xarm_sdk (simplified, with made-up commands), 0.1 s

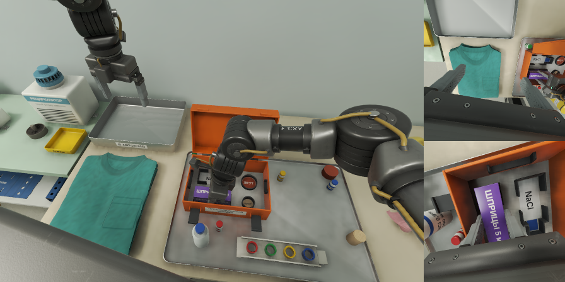R 412 113 56, -4 20 -98, 98 19 0, 39. L 494 395 321, 0 0 -100, 0 -100 0, 110. Base. Camera 123 24 689, 61 19 -77, 30 -95 0
right.set_servo_cartesian([411.6, 112.9, 56.0, -180.0, -12.0, 100.9])
right.set_gripper_position(304)
left.set_servo_cartesian([494.4, 395.1, 321.2, 180.0, 0.0, 0.0])
left.set_gripper_position(850)
base.move(0.0, 0.0, 0.0)

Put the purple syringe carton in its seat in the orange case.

right.set_servo_cartesian([411.7, 113.1, 46.8, -179.9, -12.2, 100.6])
right.set_gripper_position(289)
left.set_servo_cartesian([494.4, 394.9, 321.2, 180.0, 0.0, 0.0])
